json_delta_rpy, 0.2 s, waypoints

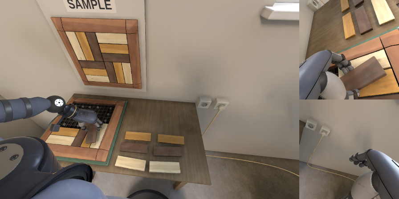R 380 -360 386, 0 0 -100, 100 0 0, 96, tips 15 -12 123, 21 106 124, 4 106 125, -13 107 122, -28 104 102. L 299 450 67, -6 9 -99, -57 81 11, 41, tips 15 -19 124, 24 -74 125, 7 -75 125, -10 -42 56, -22 -42 51. Base. Head 24 47. Camera 123 33 655, 62 28 -73, 41 -91 0

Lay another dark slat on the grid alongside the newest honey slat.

{"right": {"position": {"x": 0.1, "y": -0.4, "z": -0.1}}, "left": {"position": {"x": -1.6, "y": 20.2, "z": 0.9}, "rotation": {"roll": 0.5, "pitch": 0.2, "yaw": 9.5}, "grip": 0.28, "thumb": {"thumb_x": 2.4, "thumb_y": -28.3, "thumb_z": -7.2}, "index": {"index_x": -1.2, "index_y": 15.1, "index_z": -3.0}, "middle": {"middle_x": -0.7, "middle_y": 14.3, "middle_z": -4.1}, "ring": {"ring_x": -0.1, "ring_y": -0.2, "ring_z": -0.1}, "little": {"little_x": 0.4, "little_y": 0.0, "little_z": -0.1}}, "head": {"pan": -0.4, "tilt": 0.2}}
